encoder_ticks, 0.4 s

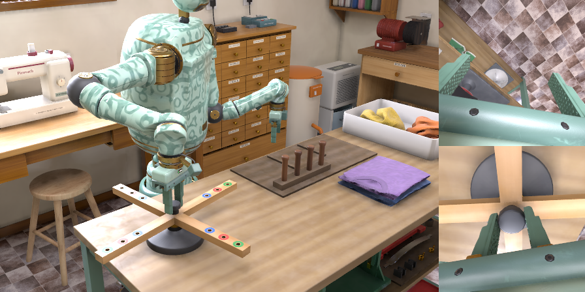R joints 96 112 -98 101 118 -95 -147, 257 -625 902, -1 1 -100, -27 -96 0, 34. L joints 13 -6 23 112 53 -148 34, 377 339 735, 0 0 -100, 0 100 0, 110. Torso joints 288. Base. Camera 665 -1674 1552, -24 89 -40, 97 26 0
3140,3324,930,3195,3388,972,374,34,2200,1980,2315,3319,2649,360,2439,110,288,0,0,2048

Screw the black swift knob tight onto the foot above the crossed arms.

3079,3321,964,3194,3392,1007,818,0,2200,1980,2314,3319,2649,361,2439,110,289,0,0,2048
